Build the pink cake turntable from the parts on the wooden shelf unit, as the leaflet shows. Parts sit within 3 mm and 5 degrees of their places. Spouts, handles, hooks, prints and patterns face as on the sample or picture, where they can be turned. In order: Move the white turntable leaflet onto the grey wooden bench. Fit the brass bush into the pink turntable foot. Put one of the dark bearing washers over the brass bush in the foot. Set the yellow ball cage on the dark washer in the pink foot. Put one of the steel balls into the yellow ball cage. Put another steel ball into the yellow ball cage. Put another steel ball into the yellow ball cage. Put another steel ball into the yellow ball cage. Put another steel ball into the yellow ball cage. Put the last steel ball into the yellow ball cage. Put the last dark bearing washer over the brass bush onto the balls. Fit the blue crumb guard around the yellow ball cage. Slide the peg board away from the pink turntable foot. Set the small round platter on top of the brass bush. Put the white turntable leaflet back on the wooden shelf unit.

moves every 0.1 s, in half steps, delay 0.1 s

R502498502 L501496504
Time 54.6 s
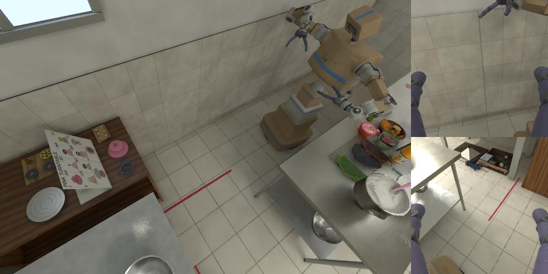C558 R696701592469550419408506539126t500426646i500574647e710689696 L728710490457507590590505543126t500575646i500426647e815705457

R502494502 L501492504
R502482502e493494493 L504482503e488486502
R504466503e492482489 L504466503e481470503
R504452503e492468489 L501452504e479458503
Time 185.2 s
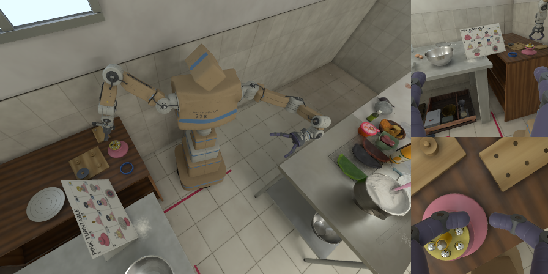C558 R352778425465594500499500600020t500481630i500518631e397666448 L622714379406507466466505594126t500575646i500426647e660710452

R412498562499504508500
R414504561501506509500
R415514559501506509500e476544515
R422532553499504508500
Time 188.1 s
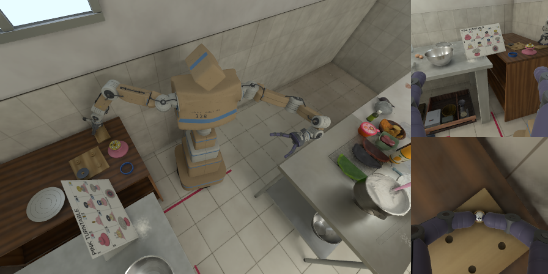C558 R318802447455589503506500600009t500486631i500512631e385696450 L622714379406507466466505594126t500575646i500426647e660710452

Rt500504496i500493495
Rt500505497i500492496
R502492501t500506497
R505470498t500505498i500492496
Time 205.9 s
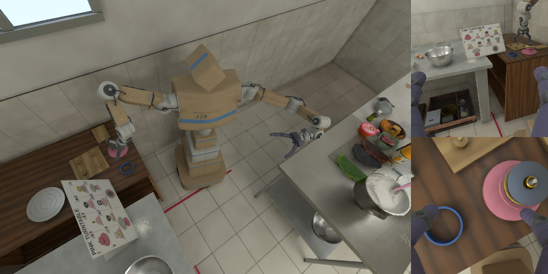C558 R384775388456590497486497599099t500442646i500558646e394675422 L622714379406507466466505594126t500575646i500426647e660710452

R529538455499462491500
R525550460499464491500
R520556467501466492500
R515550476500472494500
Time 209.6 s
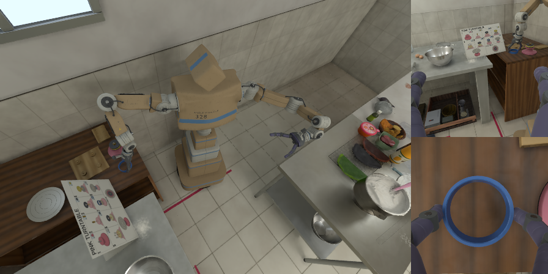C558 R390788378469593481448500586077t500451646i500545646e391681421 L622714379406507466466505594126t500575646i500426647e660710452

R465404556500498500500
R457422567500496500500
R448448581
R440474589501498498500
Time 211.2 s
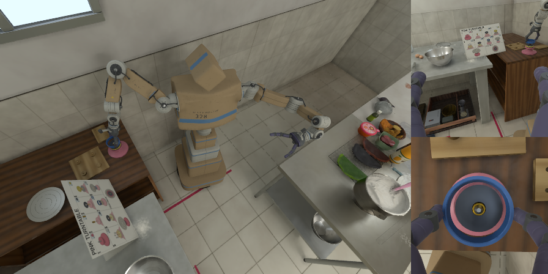C558 R369777411470593480445500584077t500451646i500545646e399667457 L622714379406507466466505594126t500575646i500426647e660710452

R499530502
R499530502e481530500
R499528502e483526500
R501522503e488520498
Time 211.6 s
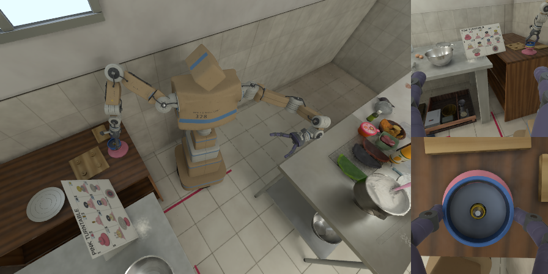C558 R368783411470593480445500584077t500451646i500545646e396672457 L622714379406507466466505594126t500575646i500426647e660710452

R501514503e493510495
R501506503e497504497
Re498500499
hold
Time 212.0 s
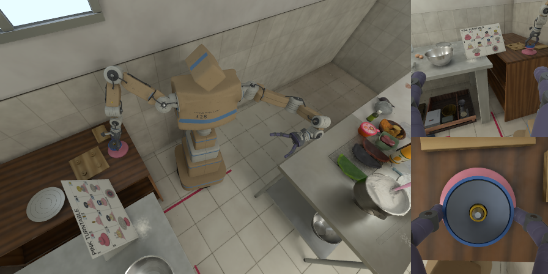C558 R369785411470593480445500584077t500451646i500545646e395674456 L622714379406507466466505594126t500575646i500426647e660710452

hold
Rt500506500i500490500
Rt500499500i500500501
Rt500498500i500502500
Rt500496500i500504500
Rt500492500i500509500
Rt500494500
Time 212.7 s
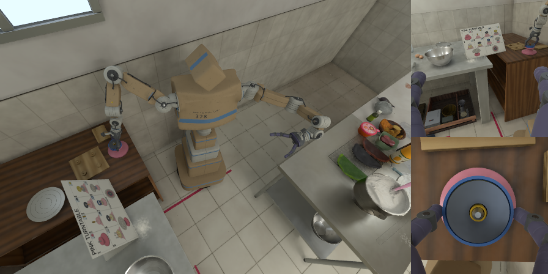C558 R369785411470593480445500584087t500446646i500550647e395674456 L622714379406507466466505594126t500575646i500426647e660710452

Rt500498500
hold
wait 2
R499484502
R499462502
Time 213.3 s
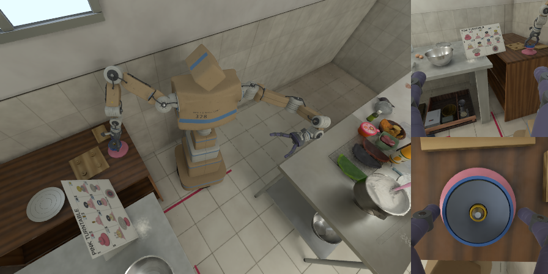C558 R369785411470593480445500584095t500444646i500555647e395673456 L622714379406507466466505594126t500575646i500426647e660710452

R493446491497502501500
R477442470497504501500
R461456450499506504500
R450478431499506504500
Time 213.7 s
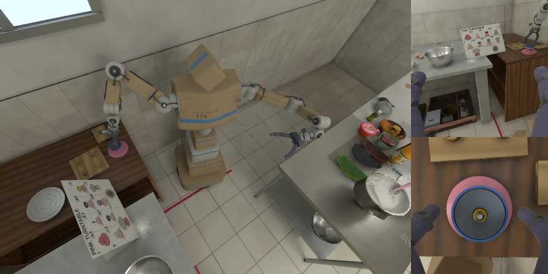C558 R365775407469593480447500585095t500444646i500555647e398667454 L622714379406507466466505594126t500575646i500426647e660710452

R445494423497508503500
R442500420497508503500
R444508425496508505500
R450520433498508506500
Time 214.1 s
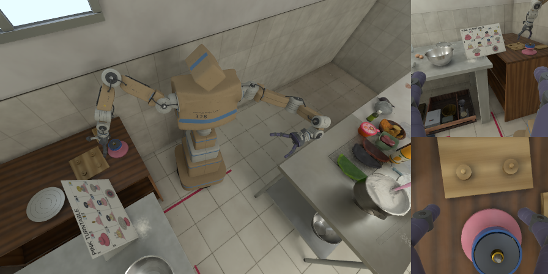C558 R354774390466592481452500587095t500444646i500555647e393673441 L622714379406507466466505594126t500575646i500426647e660710452

R458530445498506506500
R470536459498506506500
R484528479
R494514494
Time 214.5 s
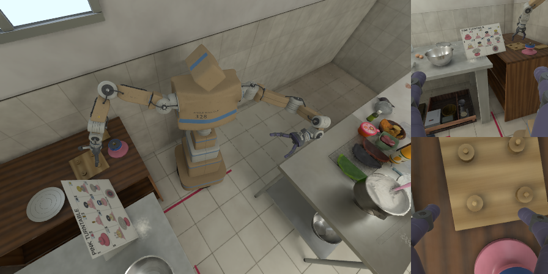C558 R346781380463591482456500590095t500444646i500555647e389682431 L622714379406507466466505594126t500575646i500426647e660710452

hold
hold
hold
hold
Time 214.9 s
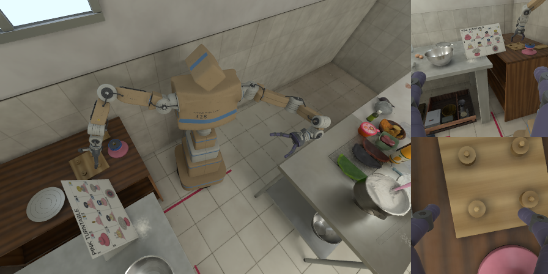C558 R345782379462591481456500590095t500444646i500555647e389682431 L622714379406507466466505594126t500575646i500426647e660710452

hold
R499494502
hold
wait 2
R502514501t500515500i500489500
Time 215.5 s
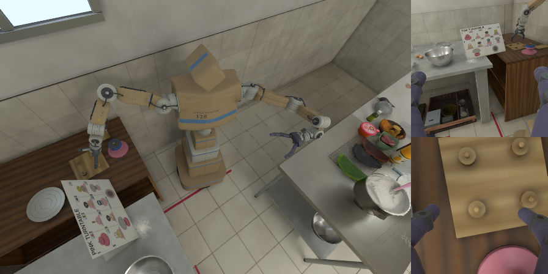C558 R345781379462591481456500590095t500444646i500555647e389682431 L622714379406507466466505594126t500575646i500426647e660710452

R502532501
R502544501i500489500
R502548501498500499500t500503500i500489500
R502548501t500501500i500488500
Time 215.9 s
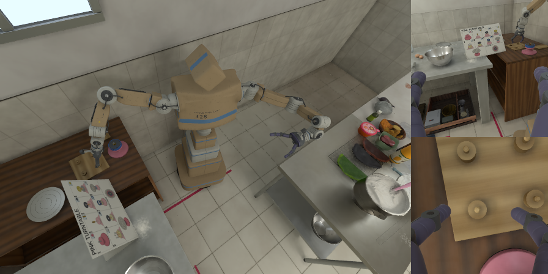C558 R345789379462591481456500590069t500458646i500544647e388687428 L622714379406507466466505594126t500575646i500426647e660710452

R502544501t500503500i500495500
R502536501t500504500i500495500
R502526501t500505500i500497500
R501512503t500505500
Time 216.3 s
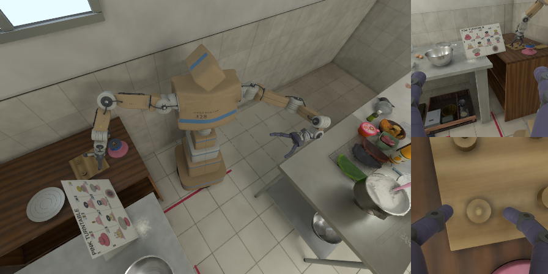C558 R346798378462591481456501590058t500461646i500536647e387693426 L622714379406507466466505594126t500575646i500426647e660710452

Rt500502500i500496499
Rt500509498i500486497
Rt500514497i500478494
Rt500504500i500496500
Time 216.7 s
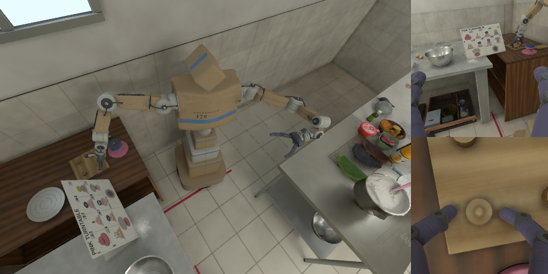C558 R346799378462591481456501590041t500469645i500526645e387693425 L622714379406507466466505594126t500575646i500426647e660710452

Rt500502501i500503502
Ri500501502
R501498503t500508499i500489498
Rt500514496i500479493
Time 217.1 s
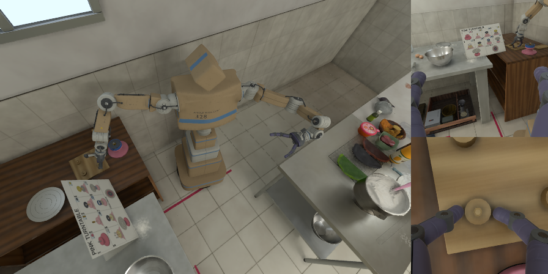C558 R346799378462591481456501590033t500474645i500523646e387693425 L622714379406507466466505594126t500575646i500426647e660710452

Rt500499501i500501501
Rt500505499i500494498
Rt500511497i500485495
R499498502t500516494i500478491
R490498505500502500500
R478496507499502502500t500516495i500478492
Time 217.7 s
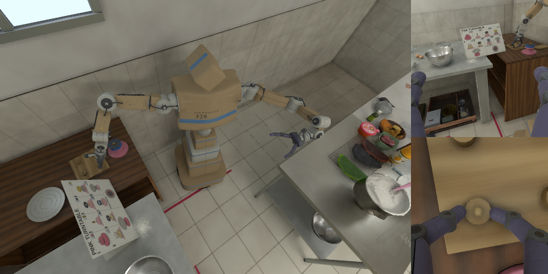C558 R345799378462591481456501590026t500477645i500519645e387693425 L622714379406507466466505594126t500575646i500426647e660710452

R465496509
R455498512499504504500
R444498514499506504500
R435498515499506504500
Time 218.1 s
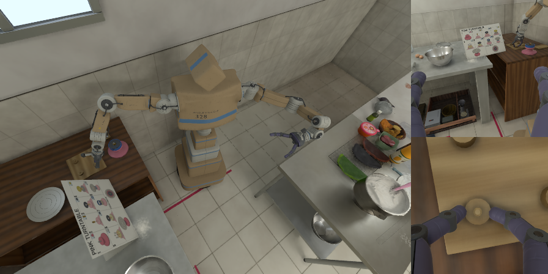C558 R338799380460590481458500591026t500476646i500519646e386695425 L622714379406507466466505594126t500575646i500426647e660710452

R428498517498506506500
R430498517498506506500
R434498517498506506500
R442498513
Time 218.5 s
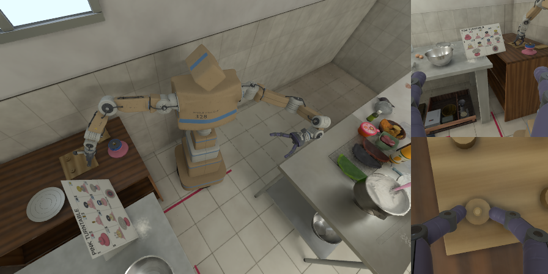C558 R323799383457589482462500592026t500476646i500519646e386701422 L622714379406507466466505594126t500575646i500426647e660710452

R454498511499504504500
R465498509
R481498506
R494498504
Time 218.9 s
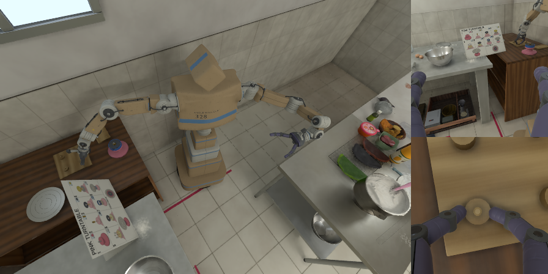C558 R314799384455588482464500593026t500476646i500519646e386705421 L622714379406507466466505594126t500575646i500426647e660710452

hold
hold
hold
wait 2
R501500503
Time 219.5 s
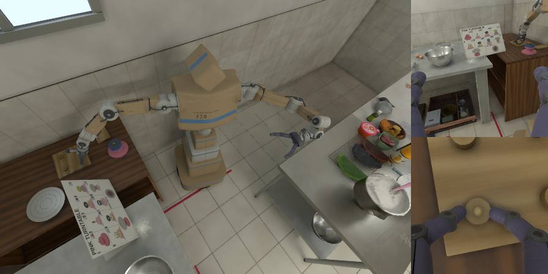C558 R314799385455588482464500593026t500477646i500519646e386705421 L622714379406507466466505594126t500575646i500426647e660710452

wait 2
B500499500
B500492500
B500480500
B500466500
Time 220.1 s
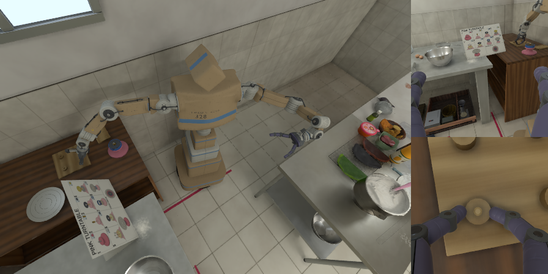C558 R312799384455588482464500593026t500477646i500519646e383706420 L620714378406507466466505594126t500575646i500426647e657710451

B499453500
B499445500
R496500501 B500442500
B500442500
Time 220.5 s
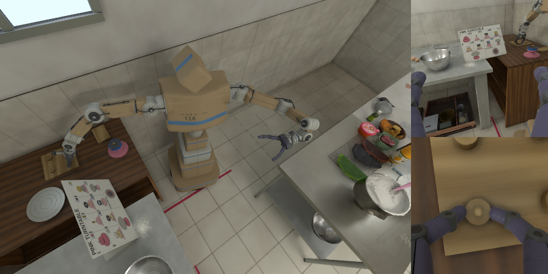C558 R290799378455588482464500593026t500477646i500519646e362705414 L598714373406507466466505594126t500575646i500426647e636710445

B500448500
B499458500
B500471500
B500485500
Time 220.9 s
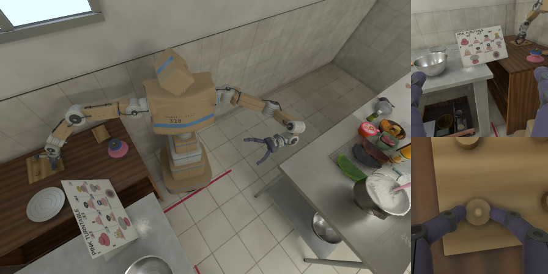C558 R272799373455588482464500593026t500477646i500519646e345705410 L580714368406507466466505594126t500575646i500426647e619710441

hold
hold
hold
hold
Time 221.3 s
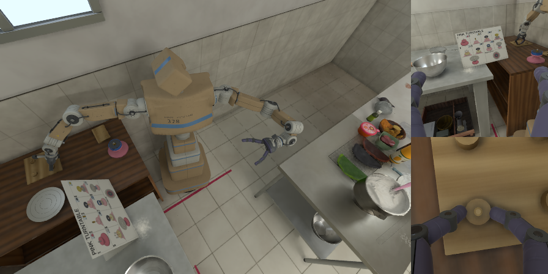C558 R272799373455588482464500593026t500477646i500519646e344705409 L580714368406507466466505594126t500575646i500426647e618710441

Rt500513495i500481492
Rt500506498i500492497
Rt500499500i500501500 L501498504
Rt500497500i500503500
Rt500495500i500504500
Rt500489500i500513500
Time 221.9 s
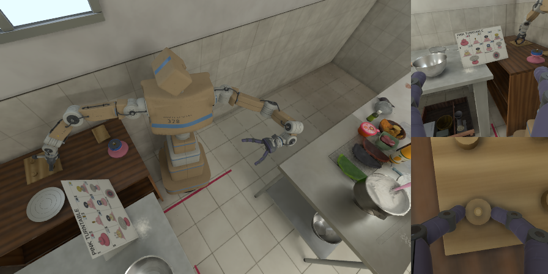C558 R272799373455588482464500593031t500474646i500522646e344706409 L580714368406507466466505594126t500575646i500426647e618710440

Rt500488500i500514500
Rt500489500i500514500
R501496503t500496500i500511500
R501476503498502499500t500503501i500507501
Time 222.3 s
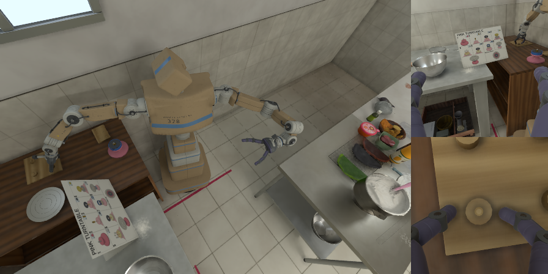C558 R272800373455588482464500593056t500462646i500534646e344705409 L580714368406507466466505594126t500575646i500426647e618710441

R499450502496502501500
R501440503487508502500t500504500i500497500
R504448501476514502500i500494500
R504460501470518502500i500494500
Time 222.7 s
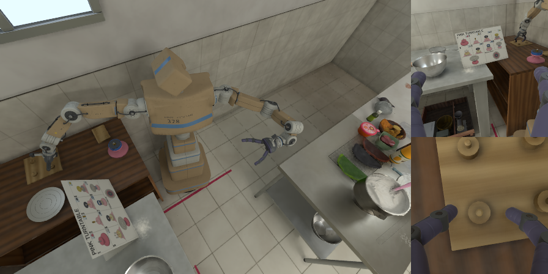C558 R272791373454586479468506594056t500466646i500538646e344696413 L580714368406507466466505594126t500575646i500426647e618710441

R503466503468520501500
R503468503468520501500
R505466504467520503500
R506468502469520504500 L501498503
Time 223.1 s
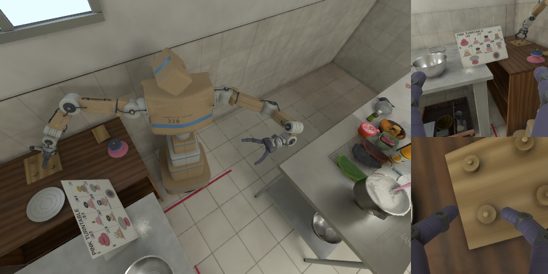C558 R272784373449579467481527594050t500467646i500533647e344691421 L580714368406507466466505594126t500575646i500426647e618710440

R506468502469520504500
R504468501470520502500
R503468503468520501500
R504468501467520503500
